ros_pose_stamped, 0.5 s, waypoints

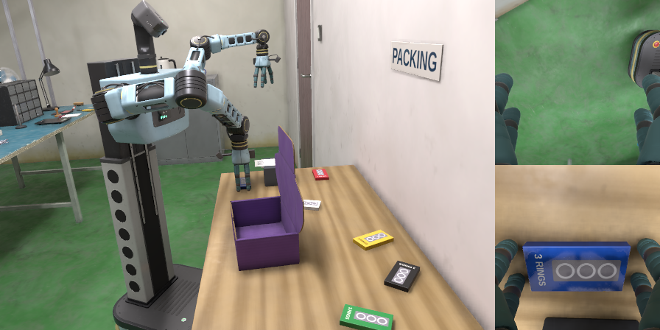R 353 80 13, 0 0 -100, -46 89 0, 107, tips 19 -62 131, 19 62 131, -19 62 131, -19 -62 131. L 215 672 300, 0 0 -100, 0 -100 0, 112, tips 19 66 131, 19 -66 131, -19 -66 131, -19 66 131. Base. Camera 968 -1134 548, -41 85 -33, 91 41 -7
right_pose: {position: {x: 0.3526, y: 0.0803, z: 0.0127}, orientation: {x: -0.238, y: 0.971, z: 0.001, w: 0.001}}
right_gripper: {position: 0.1070}
right_thumb: {thumb_x: 0.0186, thumb_y: -0.0616, thumb_z: 0.1311}
right_index: {index_x: 0.0186, index_y: 0.0616, index_z: 0.1311}
right_middle: {middle_x: -0.0186, middle_y: 0.0616, middle_z: 0.1311}
right_ring: {ring_x: -0.0186, ring_y: -0.0616, ring_z: 0.1311}
left_pose: {position: {x: 0.2154, y: 0.6720, z: 0.2997}, orientation: {x: 1.000, y: 0.000, z: -0.001, w: 0.001}}
left_gripper: {position: 0.1117}
left_thumb: {thumb_x: 0.0186, thumb_y: 0.0661, thumb_z: 0.1310}
left_index: {index_x: 0.0186, index_y: -0.0662, index_z: 0.1310}
left_middle: {middle_x: -0.0186, middle_y: -0.0662, middle_z: 0.1310}
left_ring: {ring_x: -0.0186, ring_y: 0.0662, ring_z: 0.1310}
base: {forward: 0.0000, left: 0.0000, turn_left: 0.000}

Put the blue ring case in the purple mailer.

right_pose: {position: {x: 0.3543, y: 0.0814, z: 0.0127}, orientation: {x: -0.238, y: 0.971, z: 0.002, w: 0.001}}
right_gripper: {position: 0.0960}
right_thumb: {thumb_x: 0.0186, thumb_y: -0.0568, thumb_z: 0.1320}
right_index: {index_x: 0.0186, index_y: 0.0551, index_z: 0.1325}
right_middle: {middle_x: -0.0186, middle_y: 0.0550, middle_z: 0.1325}
right_ring: {ring_x: -0.0186, ring_y: -0.0550, ring_z: 0.1325}
left_pose: {position: {x: 0.2428, y: 0.6561, z: 0.2667}, orientation: {x: 0.999, y: 0.037, z: -0.001, w: 0.001}}
left_gripper: {position: 0.0911}
left_thumb: {thumb_x: 0.0186, thumb_y: 0.0530, thumb_z: 0.1313}
left_index: {index_x: 0.0186, index_y: -0.0542, index_z: 0.1310}
left_middle: {middle_x: -0.0186, middle_y: -0.0542, middle_z: 0.1310}
left_ring: {ring_x: -0.0186, ring_y: 0.0542, ring_z: 0.1310}
base: {forward: 0.0001, left: 0.0000, turn_left: 0.000}
